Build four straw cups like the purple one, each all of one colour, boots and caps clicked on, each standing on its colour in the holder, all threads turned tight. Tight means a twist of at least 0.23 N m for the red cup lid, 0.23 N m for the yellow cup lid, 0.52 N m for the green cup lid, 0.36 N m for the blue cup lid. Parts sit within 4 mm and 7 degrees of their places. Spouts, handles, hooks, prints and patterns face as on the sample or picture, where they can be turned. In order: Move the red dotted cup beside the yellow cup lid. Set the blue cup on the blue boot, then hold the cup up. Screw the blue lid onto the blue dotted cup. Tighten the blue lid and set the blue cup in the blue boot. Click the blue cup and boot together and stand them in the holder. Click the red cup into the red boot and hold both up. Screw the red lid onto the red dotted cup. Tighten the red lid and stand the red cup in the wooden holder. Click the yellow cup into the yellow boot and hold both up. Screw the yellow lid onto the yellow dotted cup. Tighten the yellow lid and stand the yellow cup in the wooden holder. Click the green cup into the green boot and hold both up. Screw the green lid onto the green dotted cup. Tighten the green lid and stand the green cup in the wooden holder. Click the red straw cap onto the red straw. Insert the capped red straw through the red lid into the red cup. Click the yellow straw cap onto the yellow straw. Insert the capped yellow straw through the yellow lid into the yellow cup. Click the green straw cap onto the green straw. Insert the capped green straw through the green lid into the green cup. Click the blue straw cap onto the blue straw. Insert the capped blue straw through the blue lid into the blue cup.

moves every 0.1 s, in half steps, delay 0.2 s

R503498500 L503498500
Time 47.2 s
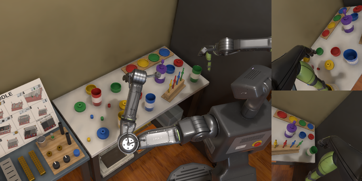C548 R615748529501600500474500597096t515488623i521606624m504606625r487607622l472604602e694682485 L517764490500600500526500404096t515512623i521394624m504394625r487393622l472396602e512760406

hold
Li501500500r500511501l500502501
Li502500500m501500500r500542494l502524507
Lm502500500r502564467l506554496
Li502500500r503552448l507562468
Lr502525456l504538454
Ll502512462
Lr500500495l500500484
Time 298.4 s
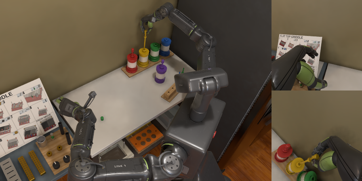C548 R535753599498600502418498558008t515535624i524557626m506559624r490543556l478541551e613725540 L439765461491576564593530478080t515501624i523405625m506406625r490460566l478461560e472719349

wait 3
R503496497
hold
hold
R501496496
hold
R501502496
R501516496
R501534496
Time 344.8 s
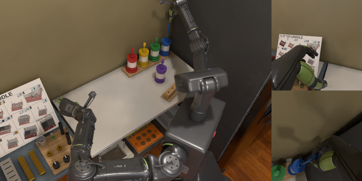C548 R575749630495600503508497600009t515534625i524558625m506558625r490543556l478542551e606732541 L439765461491576564593530478080t515501624i523405625m506406625r490460566l478461560e472719349

R499506496
R501506496
R501508496
R501508496
R501504496
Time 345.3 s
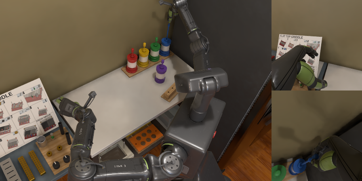C548 R575752630494600503508498600009t515534625i524558625m506558625r490543556l478542551e607733541 L439765461491576564593530478080t515501624i523405625m506406625r490460566l478461560e472719349

hold
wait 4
R504496495
hold
hold
hold
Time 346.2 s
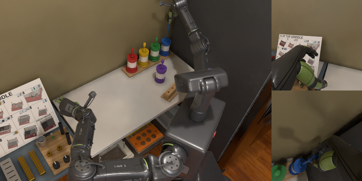C548 R575752630494600503508498600009t515534625i524558625m506558625r490543556l478542551e608734541 L439764461491576564593530478080t515501624i523405625m506406625r490460566l478461560e472719349

R499512496t499514495i498490496m500495498
R499530496
R503552497
R503566497
R503572497
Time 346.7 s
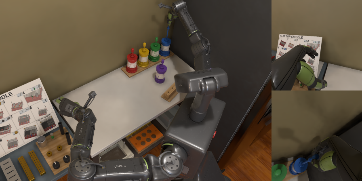C548 R575759630494600503508498600009t514534624i524557625m506559625r490543556l478542551e611737541 L439765461491576564593530478080t515501624i523405625m506406625r490460566l478461560e472719349

R501568496
R501554496
R501540496
R501522496t502514496
R501510496
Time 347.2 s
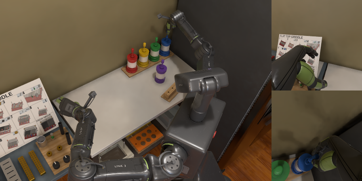C548 R575776630494600503508498600009t514534624i524557625m506559625r490543556l478542551e616742540 L439764461491576564593530478080t515501624i523406625m506406625r490460566l478461560e472719349

hold
hold
hold
Rt501507498i499496499m500497499
Rt499500500i500499500m500499500
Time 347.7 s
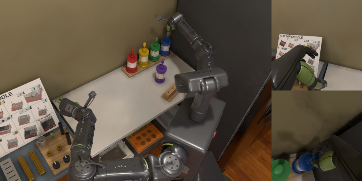C548 R575778630494600503508498600009t514534625i524557625m506559625r490543556l478542551e616742539 L439764461491576564593530478080t515501624i523405625m506406625r490460566l478461560e472719349

R499496498t500498500i500502500m500502500
Rt500496500i500503500m500504500
hold
Ri500502500
Ri500502500r500499502l500499501
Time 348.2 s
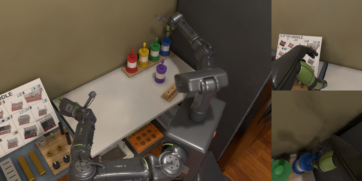C548 R575778630494600503508498600016t514530625i524560625m506562625r490543556l478542551e616742539 L439765461491576564593530478080t515501624i523405625m506406625r490460566l478461560e472719349

Rt501501500r500498506l501497503
Rt501496500i499507500m500505500r500498504l501498506
Rt501492500i499509500m501508500r500498507l500499504
Rl500500502
Rr500499505l500500502
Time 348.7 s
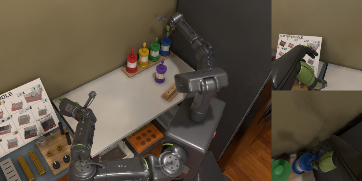C548 R575778630494600503508498600029t515525625i524568625m506569625r490540563l478540556e616742539 L439765461491576564593530478080t515501624i523406625m506406625r490460566l478461560e472719349

R501496496i500502500r500500502
R504484495
R506468493l500500502
R521446485
R538432475
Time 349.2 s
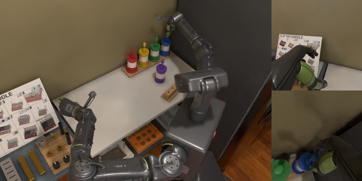C548 R575775630494600503508498600034t515522625i524571625m507571626r490540566l478540558e616742539 L439765461491576564593530478080t515501624i523406625m506406625r490460566l478461560e472719349

R557430468
R562436463499500502500l501499501
R552454469
R535470479
R515484490500500500500
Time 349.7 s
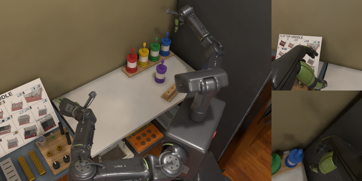C548 R588759623494600503509498600034t515522625i524571625m507571626r490540566l479539560e630735536 L439764461491576564593530478080t515501624i523406625m506406625r490460566l478461560e472719349

hold
hold
hold
hold
hold
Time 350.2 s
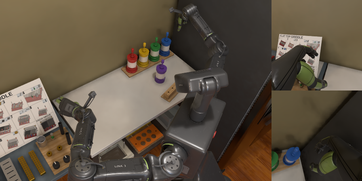C548 R590758622494600503509498600034t515522625i524571625m507571626r490540566l479539560e632734535 L439765461491576564593530478080t515501624i523405625m506406625r490460566l478461560e472719349

hold
hold
hold
hold
hold
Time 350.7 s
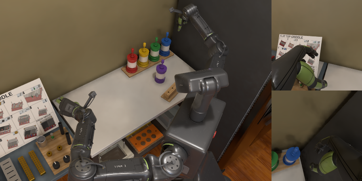C548 R590758622494600503509498600034t515522625i524571625m507571626r490540566l479539560e632734535 L439764461491576564593530478080t515501624i523406625m506406625r490460566l478461560e472719349

hold
hold
hold
hold
hold
